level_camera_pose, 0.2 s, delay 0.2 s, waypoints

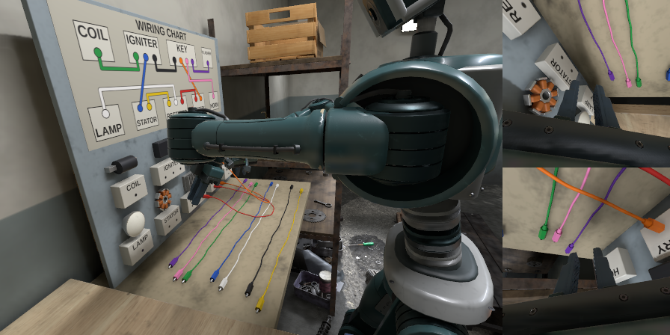R -71 383 1062, -21 83 52, -93 0 -38, 22. L -195 323 690, -49 86 -18, 56 15 -81, 22. Base. Camera 471, -2 32 95, 100 6 0
R482596516479583552407500462022 L451581422451586482556515419022 B500500500

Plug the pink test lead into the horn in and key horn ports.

R487597520496582557400501491022 L449588405462585463578508438022 B501500501
